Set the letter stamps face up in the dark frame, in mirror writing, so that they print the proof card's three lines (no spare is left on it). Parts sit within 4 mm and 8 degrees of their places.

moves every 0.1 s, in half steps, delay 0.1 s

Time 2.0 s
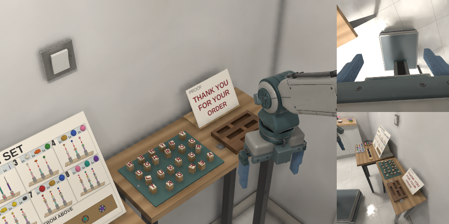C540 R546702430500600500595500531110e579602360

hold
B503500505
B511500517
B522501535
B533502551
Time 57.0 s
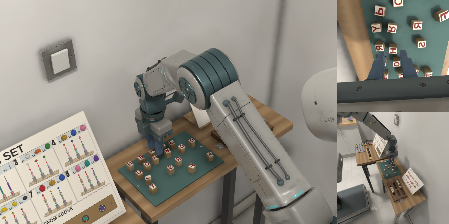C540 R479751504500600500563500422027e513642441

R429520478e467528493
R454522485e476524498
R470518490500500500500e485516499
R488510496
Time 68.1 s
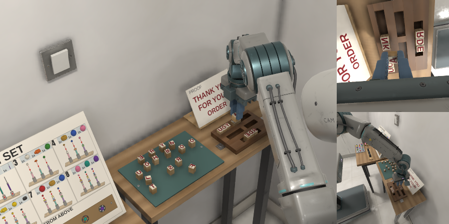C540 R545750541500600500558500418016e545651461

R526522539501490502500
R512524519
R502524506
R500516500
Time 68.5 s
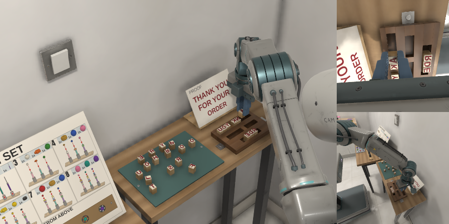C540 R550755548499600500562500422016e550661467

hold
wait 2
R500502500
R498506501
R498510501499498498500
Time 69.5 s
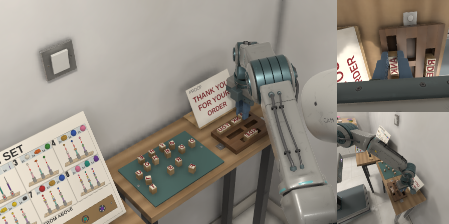C540 R550758548500600499563499422016e549664468

R500512500
hold
R500504500
hold
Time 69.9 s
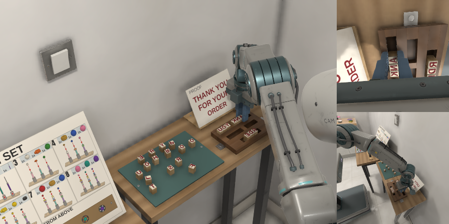C540 R550760548500600500563500422016e549665469

hold
R500502500500500500510
R500500500500500500508
hold
hold
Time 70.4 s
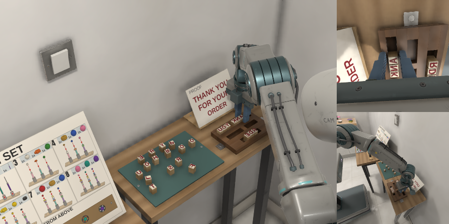C540 R550761548500600500563500422024e549665469

hold
hold
R497482499500496500500
R492464497501490502500
R476458488503476501500
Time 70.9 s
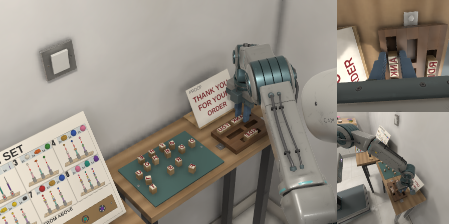C540 R550759548500600500564499423024e549664468

R459466477500460500500
R436478466499452498500
R421488460500450500500
R412494454500450500500
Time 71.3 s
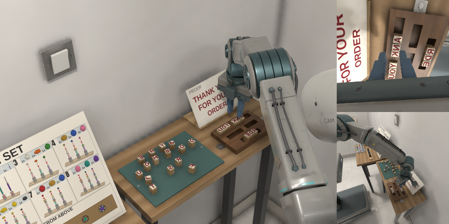C540 R541752543500600500581500441024e546656464

R411496450500450500500
R409500451500452500500
R409500451500452500500
R409500451498452501500
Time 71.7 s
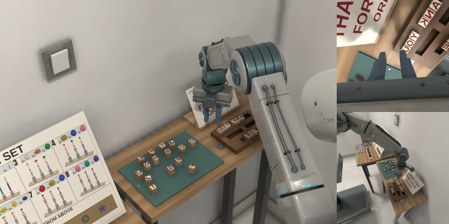C540 R522751533500600501597500475024e539649459

R409498451500452500500
R409500451500450500500
R409500451500450500500
R411500452500452500500
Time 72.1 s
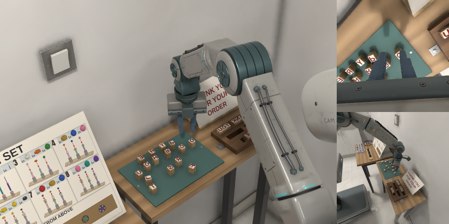C540 R502751523500600501599500511024e531646455

R415500455500452500500
R425510460498452501500e477510496
R441520469498454501500e484516504
R462522480500462500500e489514504
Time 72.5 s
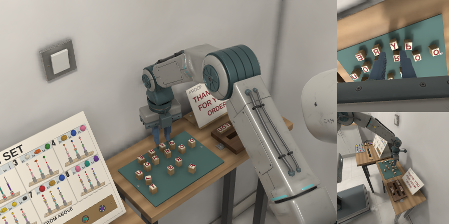C540 R484752514500600500589500545024e525647452

R476518488500474500500
R489510493500488500500
hold
hold
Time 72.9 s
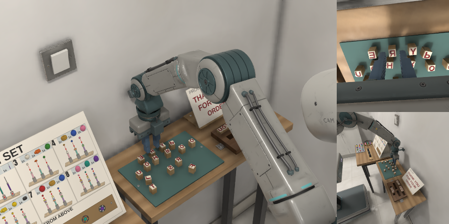C540 R478756511500600500578500562024e523649453

R500510500500498500500
R498520501
R497522499
R499518498
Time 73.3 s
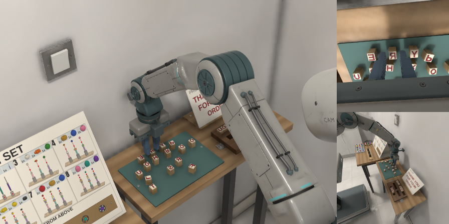C540 R478759511500600500577500563024e522650453

R502512499
hold
hold
R500500500500500500476
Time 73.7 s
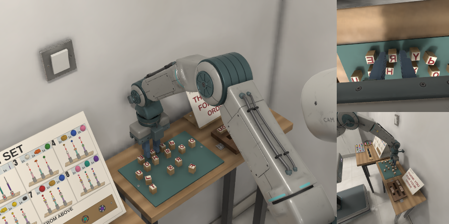C540 R478761511500600500577500563024e522652454

hold
hold
hold
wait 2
R500478500
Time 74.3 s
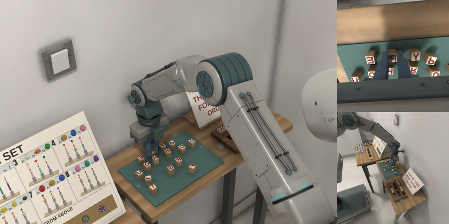C540 R478761511500600500577500563014e522652454

R503456501
R512450504
R530462510
R553476523
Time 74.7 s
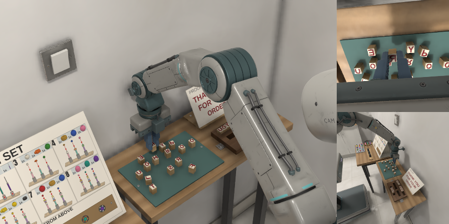C540 R480753511500600500577500563014e523648452

R575486529
R587494533
R593498536
R593500537
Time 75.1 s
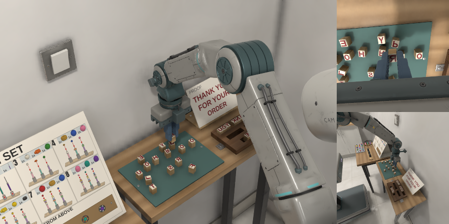C540 R496750517500600500577500563014e532644454

R593500537
R593500537
R593500537
R595500537
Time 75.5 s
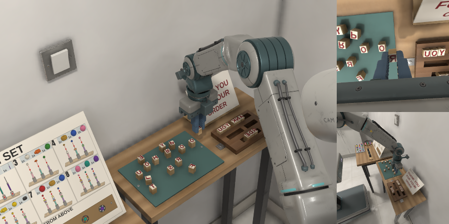C540 R516750525500600500577500563014e543644457

R595500537
R593500537500502500500
R593502536
R590502534
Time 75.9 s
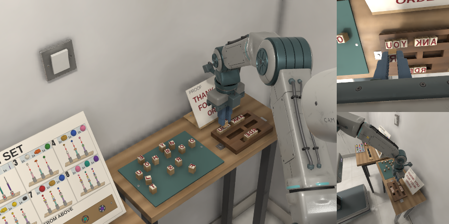C540 R539750534500600500578500563014e556647461

R582504531
R562512523
R541520517
R521522509
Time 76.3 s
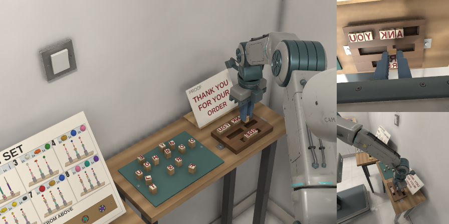C540 R552752538500600500578500563014e562650463

R508516503
R500508500
hold
hold
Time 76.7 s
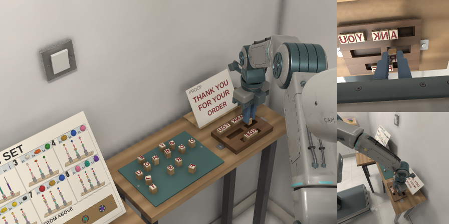C540 R553755539500600500578500563014e563652464

hold
R499502498
R499508498
R499512498
R499512498
R499510498
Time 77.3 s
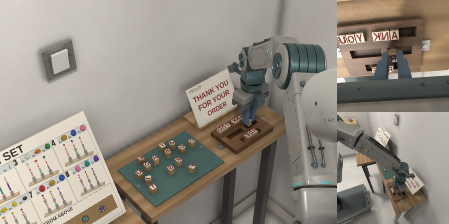C540 R553756539500600500578500563014e563653464

R499510498
R500512500
R500512500
R499510498
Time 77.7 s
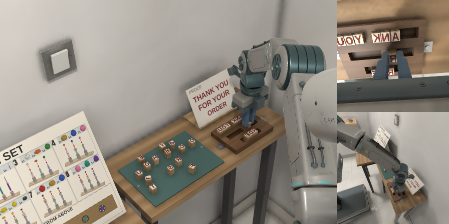C540 R553759539500600500578500563014e563654465

R497508499
hold
hold
hold
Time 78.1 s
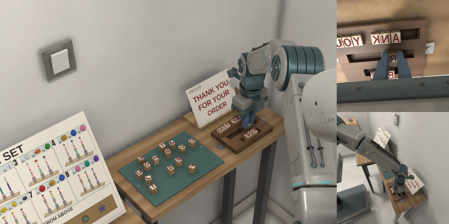C540 R553760539500600500578500563014e562655465

hold
R499502498501500502510
R500500500501500502507
R500500500
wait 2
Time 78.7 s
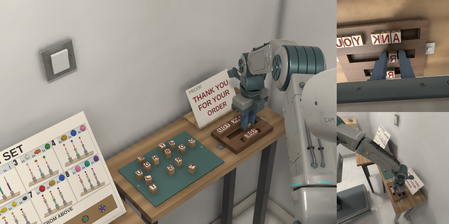C540 R553761538500600500578500563021e563655465

hold
R497480499500504500500
R492464497499510498506
R476458488499528498500
R458468480500544500500
